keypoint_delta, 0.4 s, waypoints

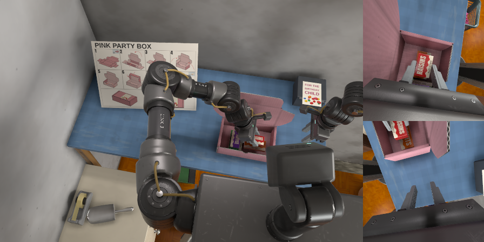R 438 1084 491, -20 98 4, 22 0 98, 34. L 258 1127 498, 45 89 -11, -22 -1 -98, 37. Base. Camera 1194, -3 89 46, 100 3 0

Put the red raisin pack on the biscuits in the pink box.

R498499501501500500501501500 L500532499500499490504498516 B500500500
